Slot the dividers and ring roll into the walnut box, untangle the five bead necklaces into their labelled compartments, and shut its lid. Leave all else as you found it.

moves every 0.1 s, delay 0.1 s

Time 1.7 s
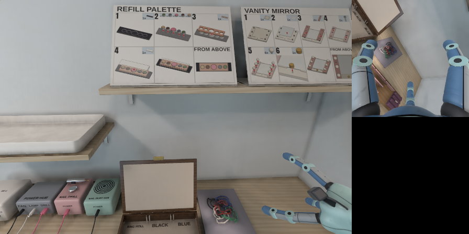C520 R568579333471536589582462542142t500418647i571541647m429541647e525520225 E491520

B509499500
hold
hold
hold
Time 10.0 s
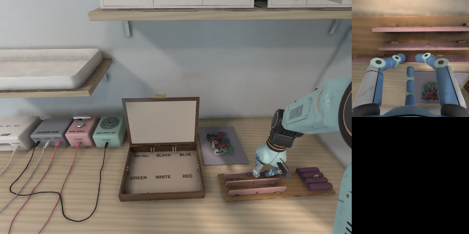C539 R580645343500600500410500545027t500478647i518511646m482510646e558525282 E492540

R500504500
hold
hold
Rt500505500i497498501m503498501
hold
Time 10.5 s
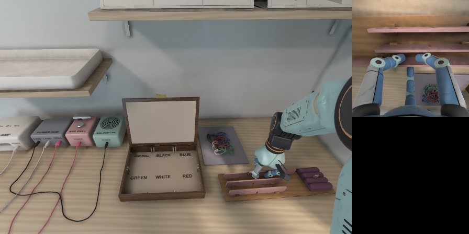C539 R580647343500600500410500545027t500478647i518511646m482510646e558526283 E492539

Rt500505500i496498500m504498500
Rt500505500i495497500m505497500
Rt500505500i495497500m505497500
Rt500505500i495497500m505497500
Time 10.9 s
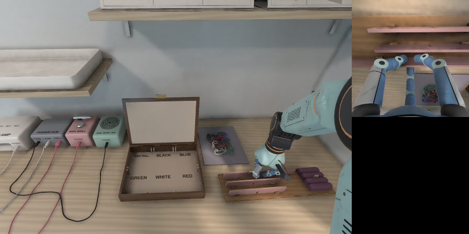C539 R580647343500600500410500545017t500484647i515508647m486508647e558526283 E492539

Rt500505500i495497500m505497500
Ri495497500m501499500
Rt500500499i494497499m501500499
Rt500499499i494497499
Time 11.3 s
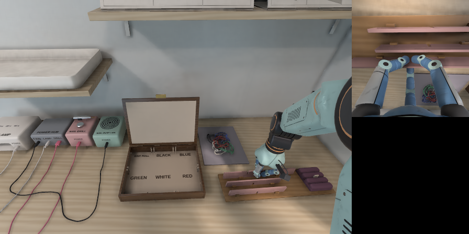C539 R580646343500600500410500545007t500489647i510505648m489506648e558525283 E492540

Rt500511495i487494492m516491491
R500500500t500521489i477488482m527484481
Rt500526483i470484471m534481471
Rt500519488i476488480m528484479
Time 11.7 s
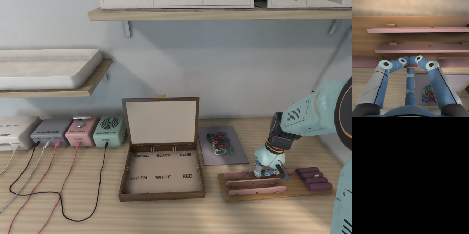C539 R580647342500600500410500545001t500492646i506502646m490506647e558526283 E492539

Rt500516490i479490483m525485482
Rt500517490i479490484
hold
hold
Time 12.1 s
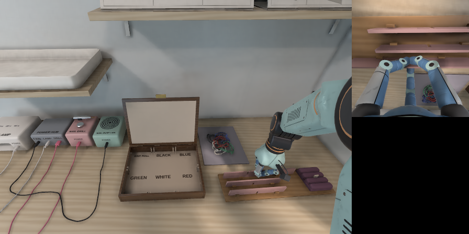C539 R580647342500600500411500545000t500493645i506501646m490506647e558525283 E492539

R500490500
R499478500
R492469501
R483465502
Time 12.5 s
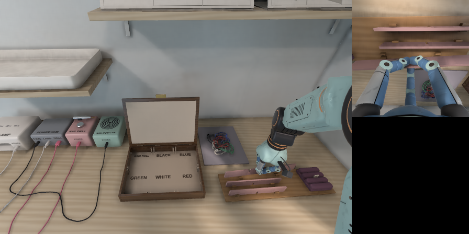C539 R579640342500600500411500545000t500493646i506501646m491506647e557524280 E492540

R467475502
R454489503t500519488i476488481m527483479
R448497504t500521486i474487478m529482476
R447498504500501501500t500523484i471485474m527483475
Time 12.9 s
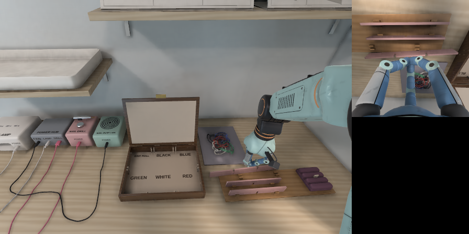C539 R564631344501600500410501545000t500493645i506502646m495504645e552520274 E492539

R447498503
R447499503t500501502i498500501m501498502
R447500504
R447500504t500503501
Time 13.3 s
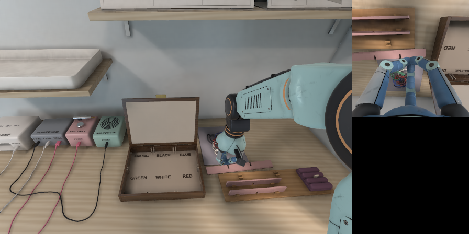C539 R540631345501600500411501545000t500493647i507503647m494504647e546520273 E492539

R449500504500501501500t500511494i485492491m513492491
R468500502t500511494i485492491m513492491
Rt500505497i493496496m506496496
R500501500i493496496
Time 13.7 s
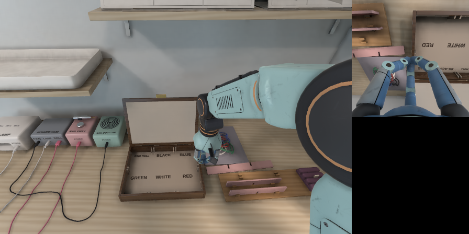C539 R523630346501600500411501546000t500494647i506503648m495504647e541521275 E492540

Ri493497497
R500500500500500500500
R507500501t500500499i497499498m502499498
R516502502t500487500i510506499m489505500
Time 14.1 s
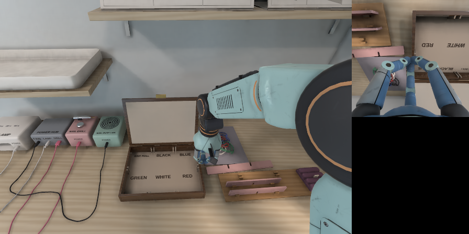C539 R524631346500600500411500546000t500493647i507503648m494504647e541521276 E492540

R525503504500499500500t500476500i521513499m479512500
R531504505t500476500i522514500m478512500
R533504505500499500500i516510500
R534504504500499500500t500494499i507504499
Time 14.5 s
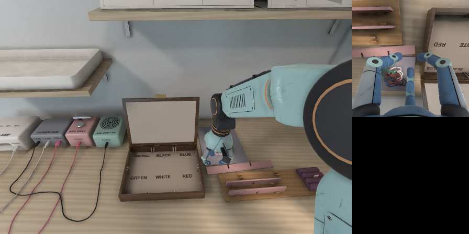C539 R535632348500600500411500545043t500469647i525515647m475514647e544521276 E492539

R534504505
R535504505500499499500i501500500
R534504505500498499500
R533504505
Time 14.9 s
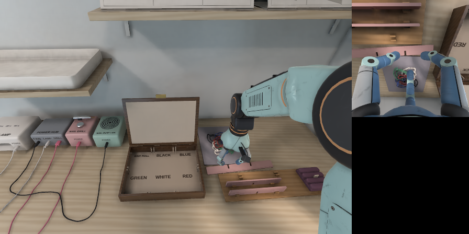C539 R550634350500600500410500544052t500466646i529517646m470517647e548522278 E492540

R534504505500499500500
R534504505
R534504505500499499500
R534504505500499499500
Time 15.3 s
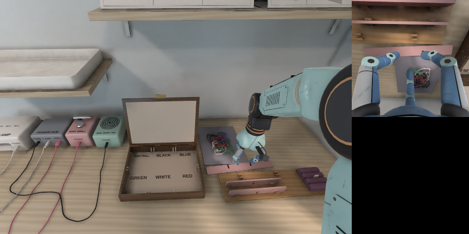C539 R565636352500600500409500542052t500466646i530517647m470517647e552524282 E492540

R534504505500499500500
R534505505500499500500
R531508505
R527512504500499499500
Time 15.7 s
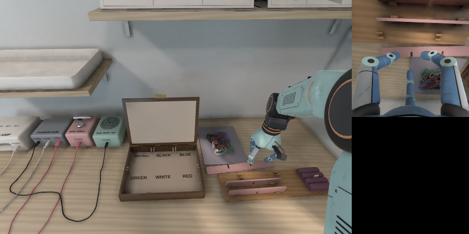C539 R580638355499600500409499541052t500466646i530517647m470517647e558527285 E492540

R519514502
R511515501
R504513501
R501509500
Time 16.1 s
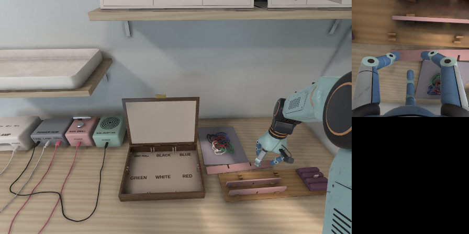C539 R587644356500600499408500540052t500466646i530517647m470517647e562531290 E492539

R500505500
hold
hold
hold
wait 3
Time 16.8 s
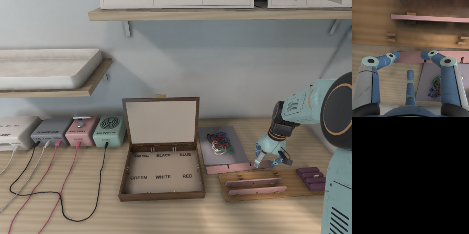C539 R587646356500600500408500540052t500466646i530517647m470517647e562532291 E492539

R500507500499500500500
R500513500497500500500
R500514502496500500500
R500511503
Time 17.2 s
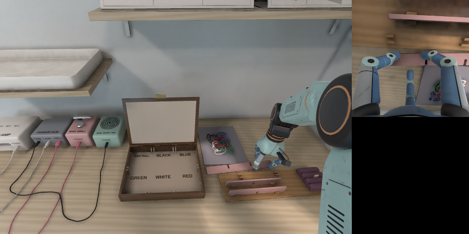C539 R587649356500600497408502540052t500466646i530517647m470517647e563534293 E492539

R499507504499500500500
R499502505
R499502506
R499502506500500499500i498502500
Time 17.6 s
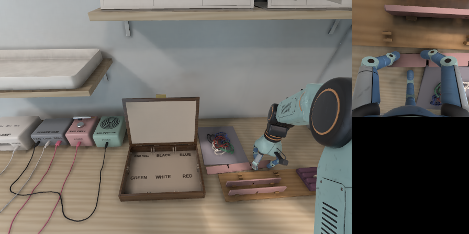C539 R587651358500600495408502540053t500466646i531515647m470517647e564537296 E492539

R500502504
Ri497502500
Ri499501500
hold
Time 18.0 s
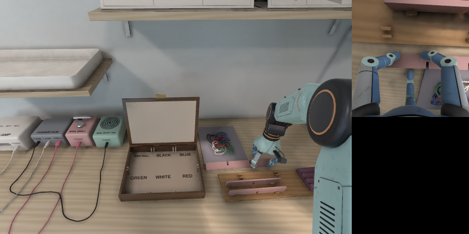C539 R587651359501600494408503540052t500466646i530517646m470517647e564538297 E492540

hold
R500501497502502500500
R500500495503503500500t500500501
R501502495503503500500
R501503498503502501500
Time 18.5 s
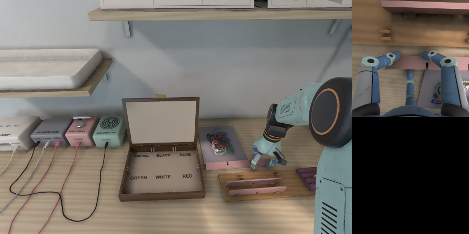C539 R587651358501600497409502542052t500466647i529517646m470517647e563536295 E492540

R500502502503501501500
R499500504t500500499i500499500
R499500505
R499500505
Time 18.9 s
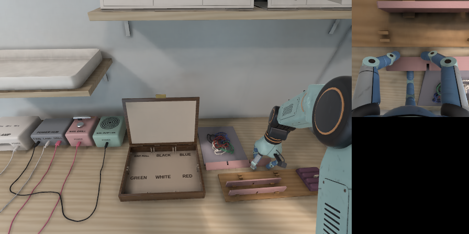C539 R587652358500600500410500544052t500466647i529517646m471517647e563536295 E492539

hold
Ri500501500
hold
hold
hold
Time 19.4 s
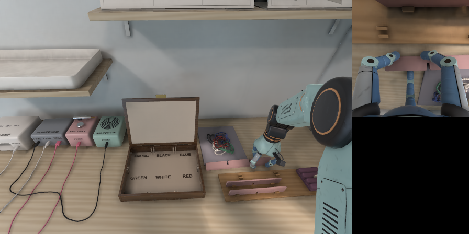C539 R587652359500600500410500544052t500466646i530517646m471517647e563536295 E492539

Rt500502500i497499500m504498499
R500499499t500509498i489494497m512493496
Rt500517495i479488492m522488491
R501500499t500519493i477487489m523487489
R501500498t500520492i476487487m523487488
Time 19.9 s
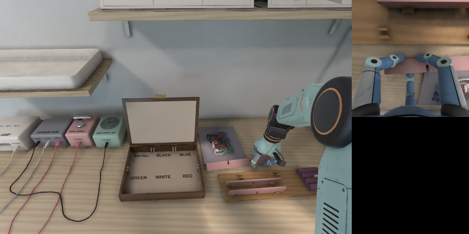C539 R587652359500600500410500544021t500478643i516509642m486508641e563536295 E492539

R500500498t500511496i487493494m512493494
Rt500506499i490498497m510495496
R500500499t500506498i490500497m515492492
R500499498t500508497i489499495m516490490
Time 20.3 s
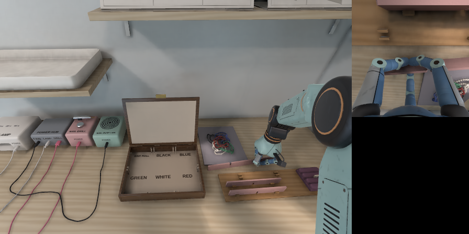C539 R587652358500600500410500544003t500489641i507500638m491505640e563536295 E492539

R500499498t500509496i487498494m518489488
R500499498t500507496i488500494m516490489
R500499497t500513494i482497492m521487486
R500498497t500515492i480496489m523486483
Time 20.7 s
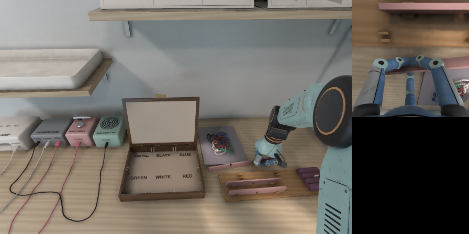C539 R587652358500600500410500544002t500489641i507500639m492505641e563535294 E492539

R500498498i480496488m524485481
R500499499t500516491i479496486m525484479
R500500499i478496486
Ri478497486
hold
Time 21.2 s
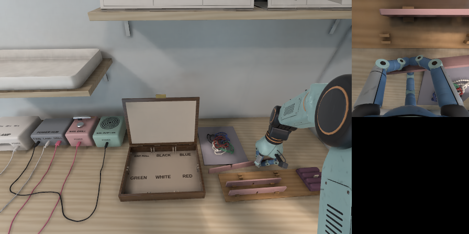C539 R587651357500600500410500544001t500491642i506500641m492505642e563535293 E492540

hold
Ri478497486m526483478
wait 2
R500502500499500501500t499514491i477498486m526483477
R501504500
R501504500499500502500
R500503500t500511494i484496490m521486484
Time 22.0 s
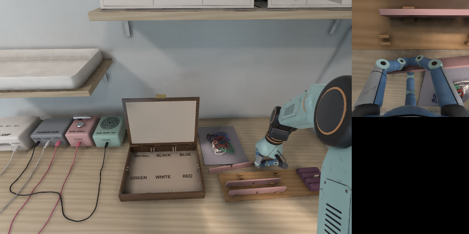C539 R587652357499600499410499543001t500491642i506500641m492505642e564535294 E492540

Rt500504498i494500497m508495495
Rt500499500i501501500m499500500
Rt500497500i502502500m498501500
hold
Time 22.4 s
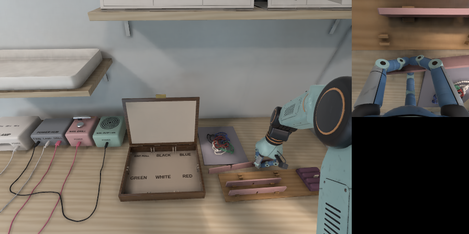C539 R587653357497600499410498544004t500489643i508500641m490506643e564536295 E492539

Rt500499499i501501500
R500500500500499500500
R498497500500497499500
R495493500501495499500
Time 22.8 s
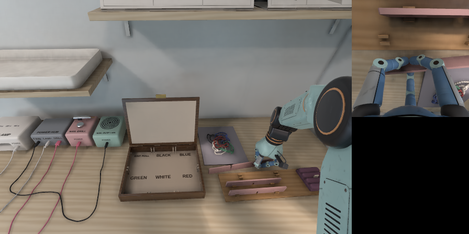C539 R587653357498600499409498542007t500488642i509501641m489507643e564536295 E492539

R490491499501494499500
R486491498501494498500
R480495497m501500499
R475498496t500501501
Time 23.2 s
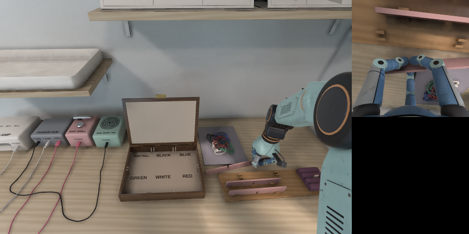C539 R582649356500600500406500535007t500488642i509501641m489507643e561533292 E492540

R472500495
R473500495m501499499
R479500496t500500499
R485500497t500500499
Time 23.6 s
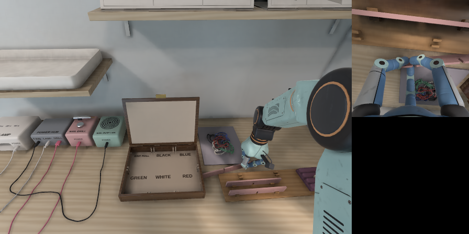C539 R571649354500600500406500535007t500488643i509501641m489507642e556531290 E492539

R489500499
R492500499
R496500499500499500500m501500500
hold
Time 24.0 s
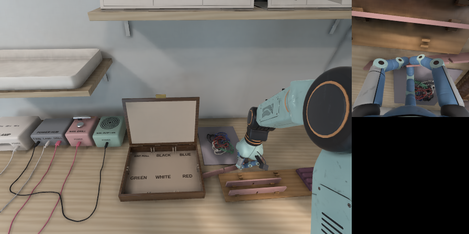C539 R566649353500600500406500535007t500488642i509501641m489506642e554530289 E492540

hold
hold
Ri499501500
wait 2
Rt500488502i512509503m490506502
Rt500486503i517514504m486508503
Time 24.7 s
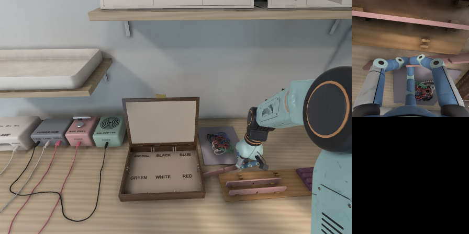C539 R566649353500600500406500534007t500488642i509502641m489507643e554530289 E492539

Rt500487503i516513504m487508503
Rt500493502i508506503m493504502
hold
Rt500498501
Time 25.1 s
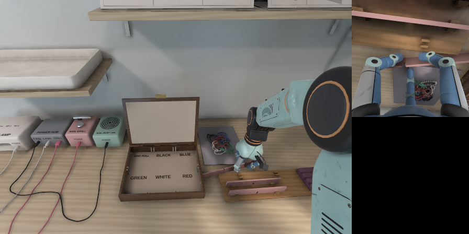C539 R566649353500600500406500534042t500472646i525515647m475515646e554530289 E492539

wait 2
R493500498500498500500
R485500496500496500500
R483500496500495500500
R485500496500495500500
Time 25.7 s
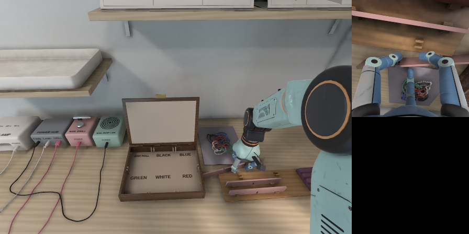C539 R562649352501600500405500530042t500471647i525515647m475515646e553529288 E492540

R489500497500496501500
R493500498500497501500
R496500499
hold
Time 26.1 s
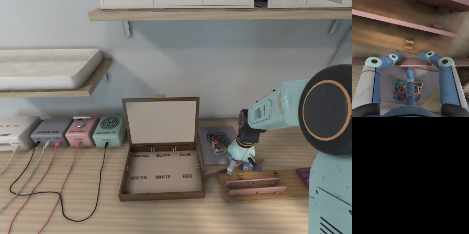C539 R558649351500600500403500525042t500471647i525515647m475515646e551528287 E492539

hold
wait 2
R499501500t500505500i495497500m503498501
hold
Rt500505500i495497500m504497500
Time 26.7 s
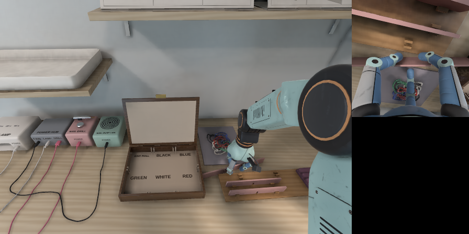C539 R557649351500600500403500525038t500474647i523513647m476514647e551528287 E492539

Rt500505500i495497500m505497500
Rt500505500i495497500m505497500
Rt500505500i495497500m505497500
Rt500505500i495497500m505497500
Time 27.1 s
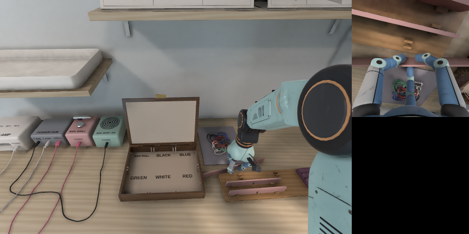C539 R557649351500600500403500525025t500480647i518510647m481511647e551528287 E492539

Rt500505500i495497500m505497500
Rt500505500i495497500m505497500
Rt500505500i495497500m505497500
Rt500505500i495497500m505497500
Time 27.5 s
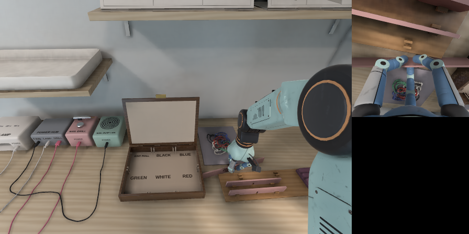C539 R557649351500600500403500525012t500486647i512507647m487507647e551528287 E492539

Rt500505500i495497500m505497500
Rt500501500i494497499m501499499
Rt500502499i497499498m504498498
Rt500511494i486493491m516491490
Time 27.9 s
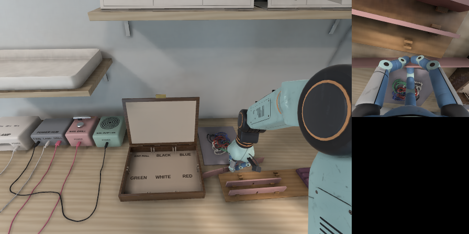C539 R557649351500600500403500525006t500489647i508504648m488507648e551528287 E492539

Rt500520488i476487481m528484480
Rt500525483i470484473m534481471
hold
Rm532481472
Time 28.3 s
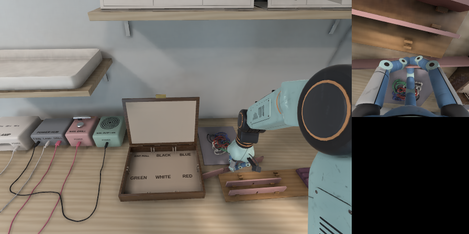C539 R557649351500600500403500525000t500493645i506501645m491506647e551528287 E492539

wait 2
R503492501
R506481502i471485475
R503469501500501500500
R495462500
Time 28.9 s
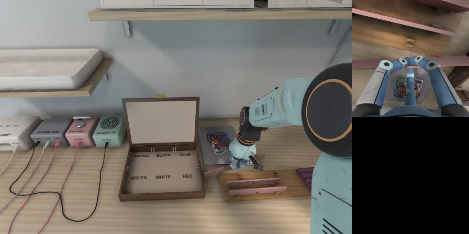C539 R559645351500600500403500525000t500493645i506501645m491506647e551527285 E492540

R478469499500502500500
R462480499500503500500
R453490499500504499500
R450495499499504500500
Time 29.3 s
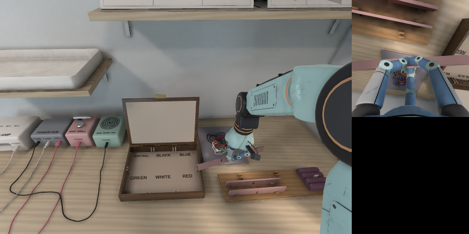C539 R550632351500600501404500528000t500493645i506501645m491506647e548522278 E492539

R450497498499504501500
R451499498500505501500
R450499498500505500500
R449500498500504500500
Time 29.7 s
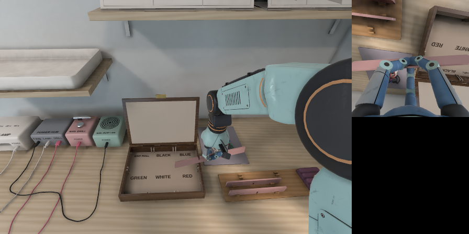C539 R528631350500600500406500535000t500493645i506501645m491506647e542523278 E492540

R449502498500504501500
R450502499500505501500
R451503498500505501500
R451503498500504501500
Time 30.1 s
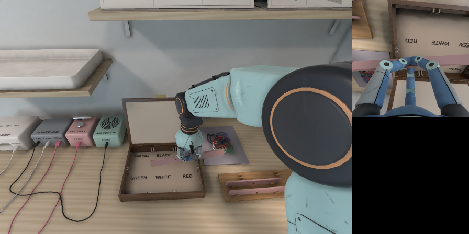C539 R506631349501600500409501541000t500493645i506501645m491506647e535525281 E492539

R456503498500503501500
R464504498500503501500
R476506499
R487509500500501501500
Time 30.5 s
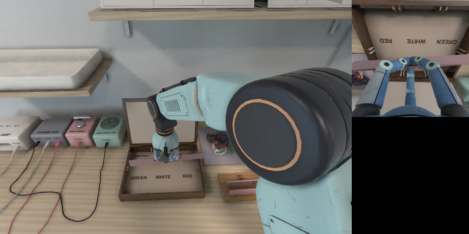C539 R487632348501600500411501546000t500493645i506501645m491506647e527529284 E492540

R495509500
R498507500
R500504500
hold
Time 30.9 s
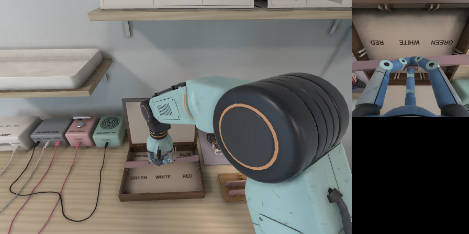C539 R483636349500600500412500547000t500493645i506501645m491506647e524531286 E492540

hold
hold
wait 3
R500501499502502500500
R501502498504503500500
